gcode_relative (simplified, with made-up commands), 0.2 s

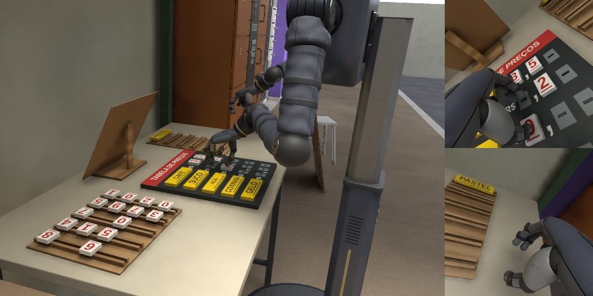R 458 -298 980, 12 21 -97, 99 -9 10, 43, tips 15 18 125, 24 75 126, 6 76 125, -10 40 66, -22 39 59. L 354 86 896, 10 1 -99, -98 -18 -10, 42, tips 13 -18 123, 24 -75 125, 6 -75 125, -10 -40 64, -22 -40 58. Base. Camera -164 1169 1344, 40 -86 -32, -89 -44 6

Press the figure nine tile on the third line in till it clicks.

T1 G91 G1 X0.0 Y0.0 Z0.0 A0.0 B0.0 C0.0 S42.7
T2 G91 G1 X0.0 Y-0.2 Z-2.9 A0.0 B0.0 C0.0 S42.0
M100 (base) -0.3 0.0 0.0
